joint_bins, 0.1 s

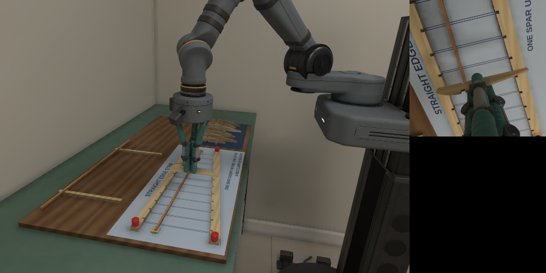R joints -12 -23 38 113 -10 35 87, 499 235 874, 1 -1 -100, -87 -50 0, 8. Torso joints 770. Base. Camera 331 941 1224, 18 -92 -34, -98 -20 4

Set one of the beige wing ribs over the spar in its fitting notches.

125 128 134 124 128 126 131 13 128 128 128 128
